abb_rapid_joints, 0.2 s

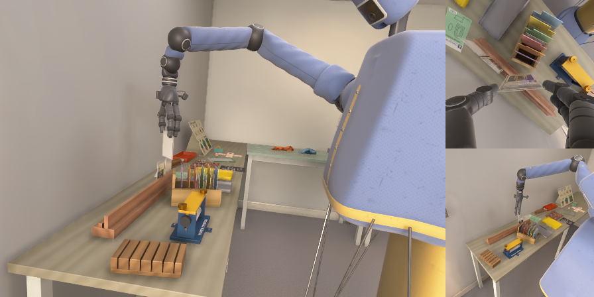R joints 123 24 -119 98 -71 27 23, 795 -97 306, 0 0 -100, -75 66 0, 94, tips 0 -52 177, 15 54 178, -15 75 178. Torso joints 706. Camera 299 844 428, 25 -95 -17, -96 -27 9
MoveAbsJ [122.6,23.6,-118.9,97.7,-71.4,26.9,22.5], vmax, fine, tool0;
g_MoveTo 93.9;
Set_thumb [0.0,-51.8,176.9];
Set_index [15.2,54.4,178.1];
Set_middle [-15.2,74.7,178.2];
Set_torso [706.0];

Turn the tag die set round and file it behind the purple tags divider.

MoveAbsJ [123.0,25.5,-118.8,101.1,-71.3,26.2,40.4], vmax, fine, tool0;
g_MoveTo 90.5;
Set_thumb [0.0,-49.6,176.4];
Set_index [15.2,51.8,178.1];
Set_middle [-15.2,74.2,178.0];
